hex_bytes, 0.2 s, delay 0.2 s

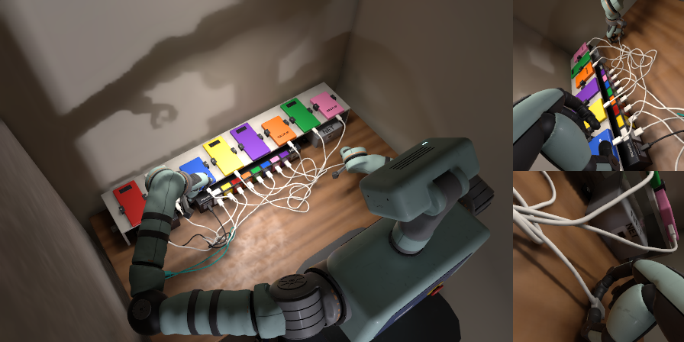R 365 1266 852, 29 96 6, -20 0 98, 1, tips 14 29 90, 19 49 92, 6 36 57. L -133 1031 585, -6 100 6, -66 0 -75, 9, tips 15 -24 90, 14 -55 92, 5 -36 62. Base. Camera 2074, 2 84 54, 100 -2 0

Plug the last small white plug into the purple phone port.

800800800800800800FFF80080080080080080080080D7F8800800800800800800E2E800800800800800800800800800800800800
